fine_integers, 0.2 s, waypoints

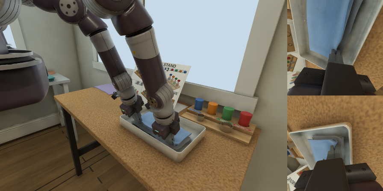R 458 -289 36, 37 0 -93, -93 0 -37, 5. L 467 -101 38, 38 0 -92, -92 0 -38, 5. Base. Camera 70 -523 393, 66 65 -37, 70 -71 2
45812,-28879,3572,-20139,20154,-3779,496,46739,-10070,3831,-20086,20019,-4012,478,0,0,0

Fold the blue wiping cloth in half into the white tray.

45795,-28898,3552,-20139,20155,-3769,1796,46729,-10065,3787,-20082,20016,-4014,1778,2,1,1
